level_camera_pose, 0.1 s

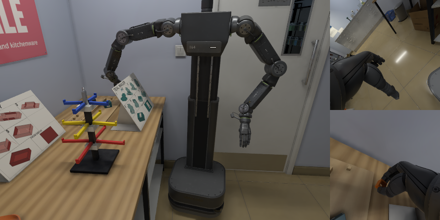R -383 484 1528, -1 100 0, 47 1 88, 17, tips 13 23 104, 17 53 105, 5 53 105, -8 34 55, -18 33 50. L 464 673 1058, 0 100 0, 27 0 96, 81, tips 13 10 103, 18 -89 104, 3 -90 105, -11 -90 102, -24 -88 86. Base. Camera 1386, -1 39 92, 100 2 0
R404621632499600500547501588017t500500500i500500500m500500500r500500500l500500500 L616668514500600500527500596081t500500500i500500500m500500500r500500500l500500500 B500500500

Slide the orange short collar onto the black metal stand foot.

R405614619500600500565500576003t500513496i500495499m500495498r500500501
